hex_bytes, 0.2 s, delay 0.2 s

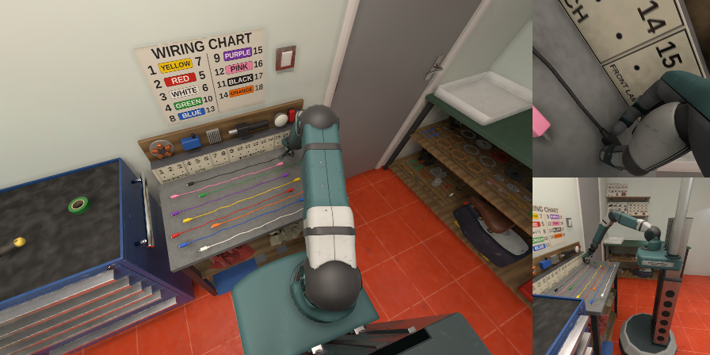R 126 813 771, 28 95 12, -38 0 92, 8, tips 15 30 125, 15 63 125, 6 44 75. Base. Camera 828, 0 80 60, 100 0 0

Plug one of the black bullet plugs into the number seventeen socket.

7F58017E5800800800FFF7FB8287FF8007DF800800800800800800800
